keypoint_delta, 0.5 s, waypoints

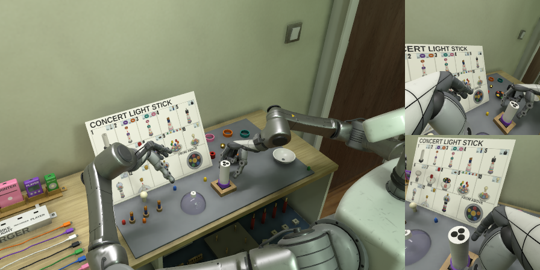R 116 902 1023, -37 86 -34, -65 2 76, 34, tips 13 16 134, 16 85 136, 7 47 74, -11 45 65. L -82 770 892, 69 71 16, 22 1 -98, 104, tips 9 10 133, 25 -112 135, 6 -113 135, -11 -113 131. Base. Camera 986, 2 59 81, 100 -3 0

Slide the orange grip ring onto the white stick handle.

R528490597493501504495500516t500500500i500501500m500500506r500498507 L500500501501500499501500499m500500500 B500500500
